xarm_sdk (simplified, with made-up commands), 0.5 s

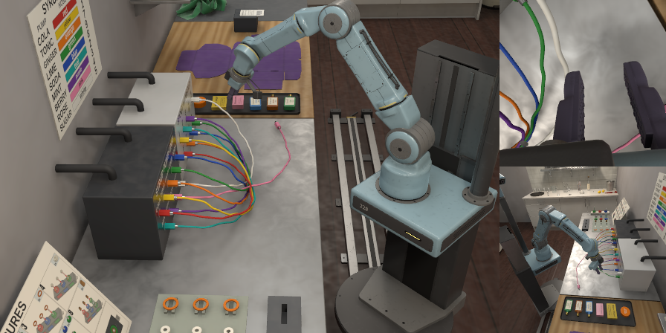R 244 -597 157, 14 -40 -91, -95 -32 0, 30. Base. Camera 1356 788 1128, -53 -62 -58, -74 67 -3
arm.set_servo_cartesian([244.0, -596.8, 157.2, -180.0, -24.7, -71.2])
arm.set_gripper_position(359)
base.move(0.0, 0.0, 0.0)

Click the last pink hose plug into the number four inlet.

arm.set_servo_cartesian([192.2, -544.0, 121.7, -180.2, -24.9, -93.4])
base.move(-0.1, -0.1, 0.0)
